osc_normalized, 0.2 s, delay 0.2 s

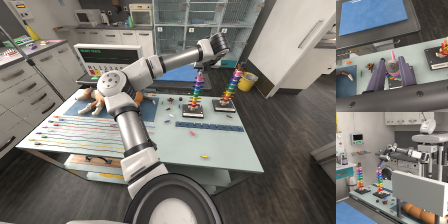R 851 -117 324, 70 1 -71, 1 -100 0, 26. Base. Camera 250 8 607, 69 7 -72, 10 -100 0

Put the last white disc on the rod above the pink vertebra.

[0.000, 0.000, -0.029, 0.000, 0.000, 0.000, 1.00, 0.000, 0.000, 0.000]
